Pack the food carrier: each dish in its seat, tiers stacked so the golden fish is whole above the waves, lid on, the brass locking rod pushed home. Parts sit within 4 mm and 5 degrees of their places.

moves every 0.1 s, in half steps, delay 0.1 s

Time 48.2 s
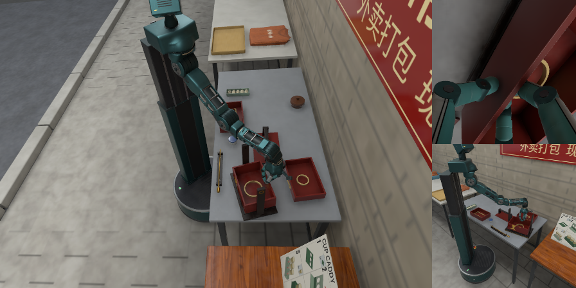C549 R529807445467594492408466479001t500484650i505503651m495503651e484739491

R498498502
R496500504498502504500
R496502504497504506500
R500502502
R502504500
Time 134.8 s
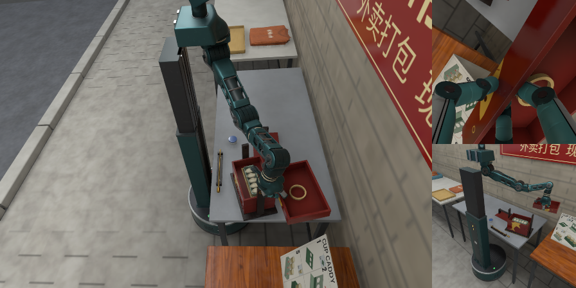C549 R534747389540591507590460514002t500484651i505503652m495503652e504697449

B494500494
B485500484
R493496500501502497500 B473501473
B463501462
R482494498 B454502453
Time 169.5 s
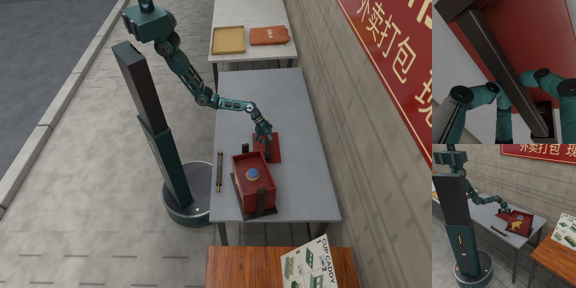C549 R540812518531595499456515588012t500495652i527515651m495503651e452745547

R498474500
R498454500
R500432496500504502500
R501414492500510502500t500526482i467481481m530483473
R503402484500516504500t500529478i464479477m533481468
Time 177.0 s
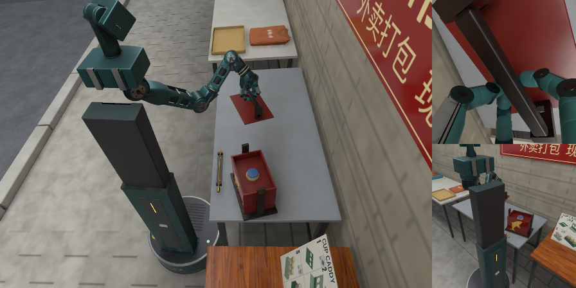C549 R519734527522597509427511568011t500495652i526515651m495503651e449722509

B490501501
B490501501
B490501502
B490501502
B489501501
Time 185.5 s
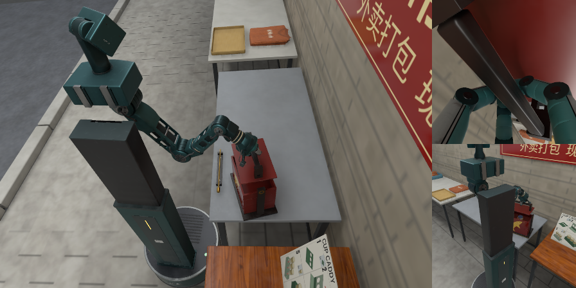C549 R515744443542586528432509573000t500496654i509505646m494504654e431741447

hold
hold
R498510501502496499500
R497524502505492496500
R497534502505494496500t500522487i493496496m526485481
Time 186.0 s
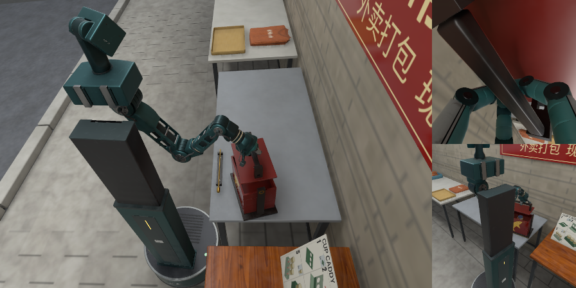C549 R515744443542586529431509572000t500496654i509505646m494504654e431741447

R498538501502496496500t500520488i495497497m524486483
R498538501
R497540500t500522486i494496496m526485480
R497538500t500522487i495496497m525485482
R499536498t500522486i494496496m526485480
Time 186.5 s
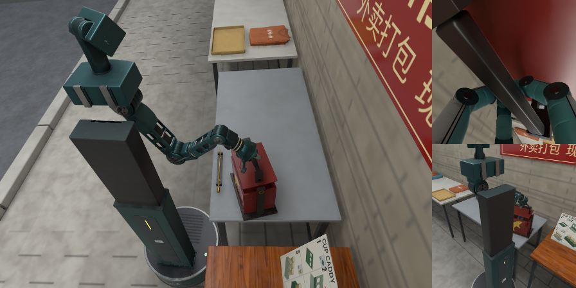C549 R514755443543585532429509569000t500496654i509505646m494504654e424745448

R499528498t500525483i490494493m530483476
R497520500t500528480i486492490m533481471
R498510501
Rt500528481i488493492
hold
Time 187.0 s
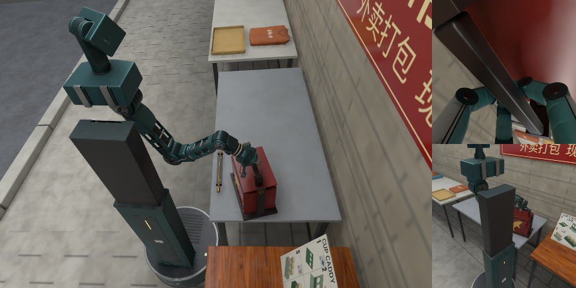C549 R514762443543585532429509570000t500496653i508504646m494504654e420746448

Rm533480471
R499498498
R499500498502498503500
R498504497505496506500m533480471
R499506498m533480471
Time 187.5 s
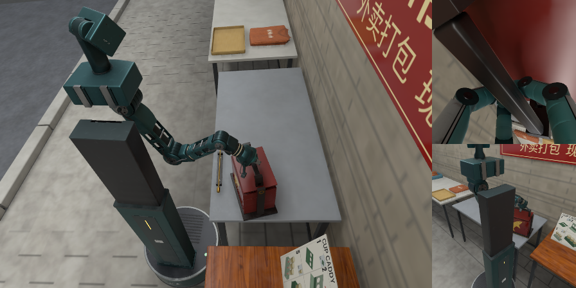C549 R514762443542585533428508569000t500496654i508504646m494504654e420746448

R499508498500498503500m533480471
R498508501m533480471
R498508501500500500500m533480471
R498510501i489493492m533480471
R497510500t499528480m533480471
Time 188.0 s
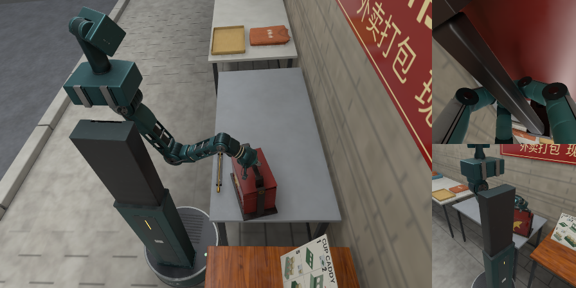C549 R514764443539585535427506568000t500496654i507504646m494504654e421746448

R497506500t499530479i487492491m535479469
R498504501t499530479i488492491m535479469
R498504501t499530479m535478468
Rt500532476i483490486m538478464
R497502500t500531474i480488483m539477460
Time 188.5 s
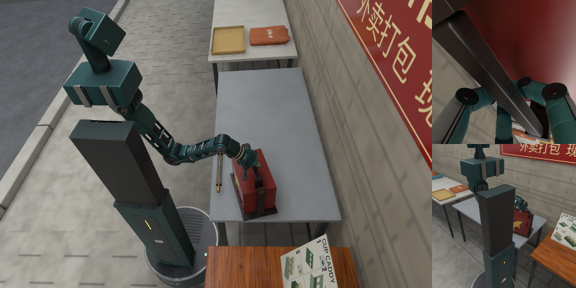C549 R514766443539585535427506568000t500496654i507504645m494503654e420746448

Rt500532472i478488481m540477457
Rt500531474
Rt500520483i487493490m529483472
Rt500491497i508504502m501500493
Rt500474500i525514507m475514499
Rt500470501i527516508m470517501
Rt500473502m467519502
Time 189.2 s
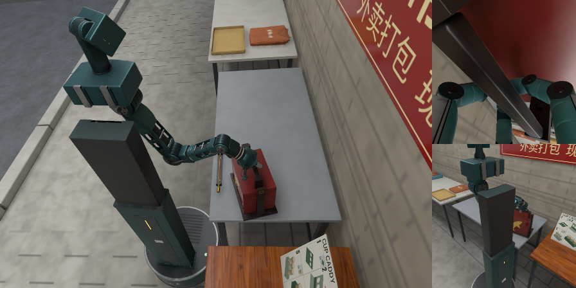C549 R514767443539585535427506568021t500480651i518511649m486508650e420746448

Rm485509501
Rm496502500
hold
Rm502499500
hold
hold
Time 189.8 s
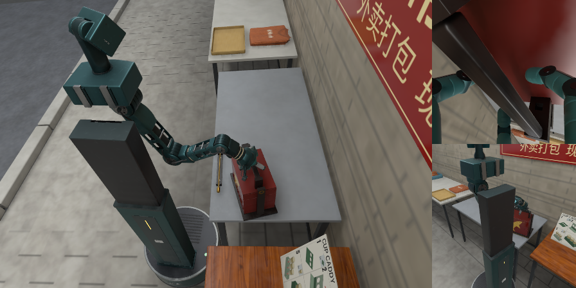C549 R514766443539585535427506568062t500460652i533519653m465520652e420746448

hold
hold
R500502500
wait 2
R500500500
hold
R500498500
R493484495
R486468486
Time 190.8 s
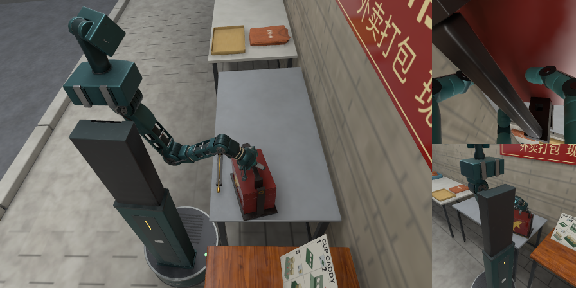C549 R514766443539585535427506568062t500460652i533519653m465520652e420746448

R479456481
R477452480
R479454481
R482460484
R490476490
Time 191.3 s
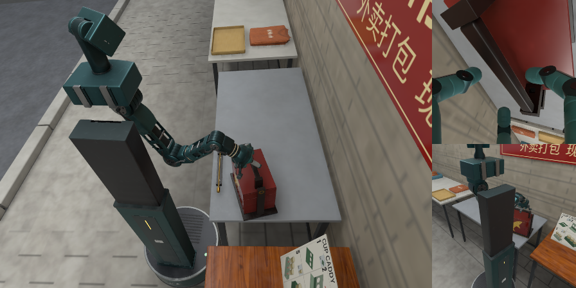C549 R509755438540585535427506568062t500460652i533519653m465520652e421745445

hold
hold
hold
R485498510486498498500t500505500i495497500m504498500
R465496517473496496500t500510500i491495500m509495500
R440508527466492496500t500512500i491495500m510494500
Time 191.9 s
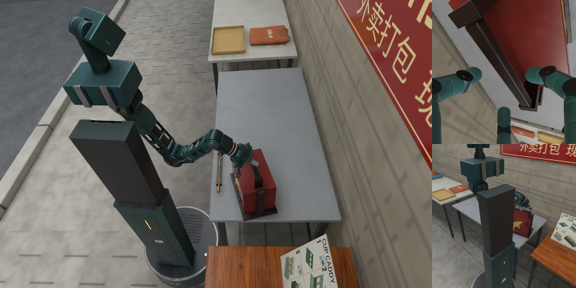C549 R507753438540586532427509568061t500461652i533519653m466520652e421746446

R420524538463490499500t500505500i495497500m505497500
R410546544464486500500t500504500i497498500m504498500
R408566545470482501500t500503499i496497498m503498499
R411578545476478502500t500510497i487493495m512493496
R415584545480476503500t500501500i498499500m501499500
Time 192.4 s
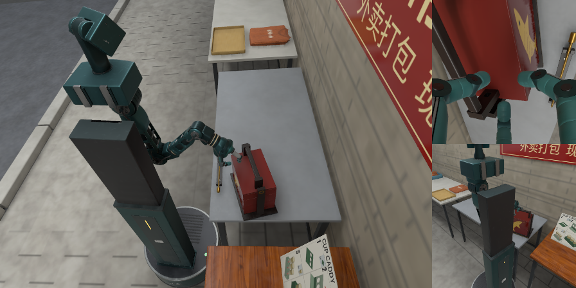C549 R486762447539592508420529553039t500472652i524514652m475514652e396752454

R425592544484476502500t500498501i503502501
R438600547486474501500
R458602546488474502500i504502501
R472600545490474503500
R481592541490478503500
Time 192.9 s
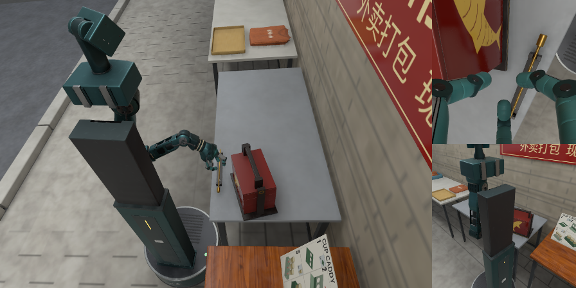C549 R468787459536593501410534528037t500473652i523513652m477513652e368750450

R486582537491480502500
R488570533493482501500
R490558526493484501500
R492546522494488499500
R495536517496492501500
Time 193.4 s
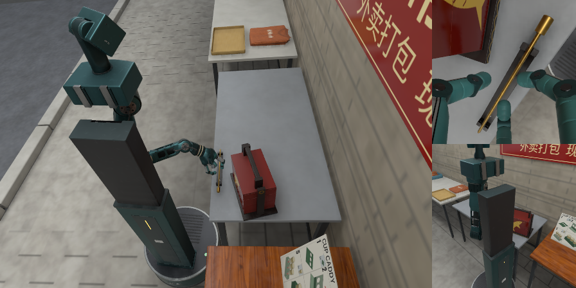C549 R464808469534594499406534508037t500473652i523514652m477514652e367750446

R497520510
R501506504500498500500
hold
R499500498
R499504498t500502500i498499500m501499500
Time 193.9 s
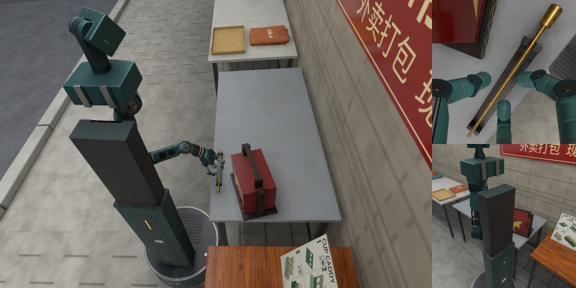C549 R464813471534594498406534503037t500473652i523514652m477514652e369750446

R500520500t500505500i496498500m503498500
R500540500
R500548500i497498500m503498500
R500548500t500503499i496498499m504498499
R498540501t500510496i487493494m513493494
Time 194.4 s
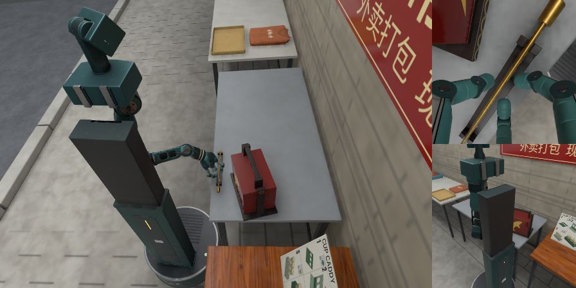C549 R463819471534594499406534504030t500477652i520512652m479512652e370750446

R498528501t500501500i499499500m501500500
R500514500t500505498i493496497m506496497
R499506498t500494502i506504503m494503503
Rt500495502
Rt500494503m495503503
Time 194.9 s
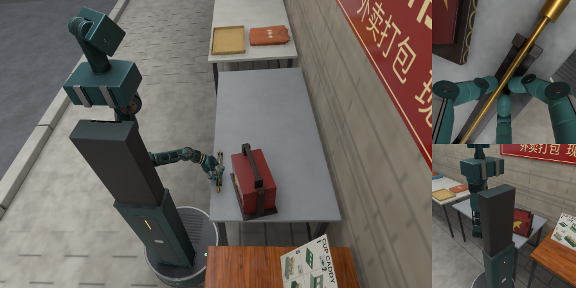C549 R464826471534594499406534504016t500482651i513507650m486508649e372751447

Rt500498501
Ri503502502
Rt500505499i500500501m500500501
Rt500506500i498499501m502499501
Ri497498501m503498501
